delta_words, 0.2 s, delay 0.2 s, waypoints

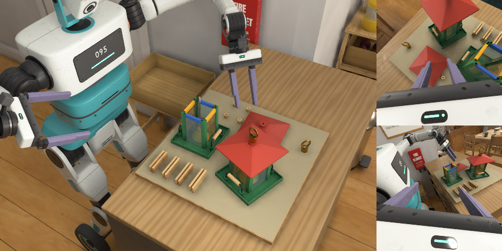R -347 733 782, 71 41 57, 46 33 -82, 128. L 150 871 960, 13 83 -54, -97 0 -24, 48. Base. Camera 1878, -3 71 70, 100 5 0

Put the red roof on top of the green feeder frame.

R right 0 L right 35 down 30 ccw 17 B500500500
